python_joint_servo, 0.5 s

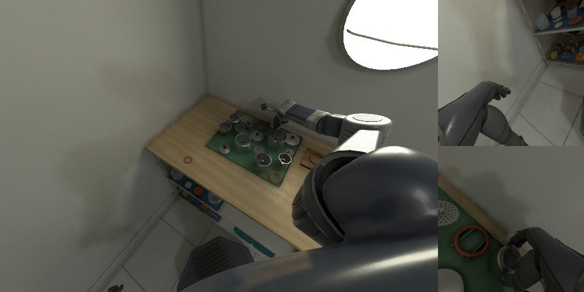R joints 64 75 -112 50 55 -39 63, 543 -591 845, 0 0 -100, 64 -77 0, 49, tips 15 15 124, 25 80 125, 6 79 125, -9 40 59, -21 39 53. L joints -35 -53 21 75 12 9 20, 140 363 633, 0 0 -100, -100 -10 0, 96, tips 15 12 123, 21 -106 124, 4 -106 125, -13 -107 122, -28 -104 102. Torso joints 640. Base. Camera 99 -32 1493, 55 -25 -80, -41 -91 0
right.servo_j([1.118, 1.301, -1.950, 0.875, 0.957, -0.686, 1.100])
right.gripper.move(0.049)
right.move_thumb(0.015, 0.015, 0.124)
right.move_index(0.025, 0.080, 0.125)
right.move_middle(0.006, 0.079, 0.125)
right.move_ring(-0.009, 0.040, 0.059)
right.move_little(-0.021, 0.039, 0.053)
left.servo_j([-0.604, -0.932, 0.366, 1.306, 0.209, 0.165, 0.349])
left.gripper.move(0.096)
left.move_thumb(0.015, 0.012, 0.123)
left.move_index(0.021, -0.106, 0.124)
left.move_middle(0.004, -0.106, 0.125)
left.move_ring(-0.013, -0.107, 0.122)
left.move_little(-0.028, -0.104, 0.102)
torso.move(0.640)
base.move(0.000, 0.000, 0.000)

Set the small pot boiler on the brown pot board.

right.servo_j([1.160, 1.363, -1.929, 0.963, 0.983, -0.738, 1.082])
right.gripper.move(0.034)
right.move_thumb(0.017, 0.045, 0.117)
right.move_index(0.022, 0.065, 0.122)
right.move_middle(0.006, 0.064, 0.121)
right.move_ring(-0.010, 0.041, 0.057)
right.move_little(-0.021, 0.040, 0.051)
left.servo_j([-0.604, -0.931, 0.366, 1.304, 0.209, 0.166, 0.349])
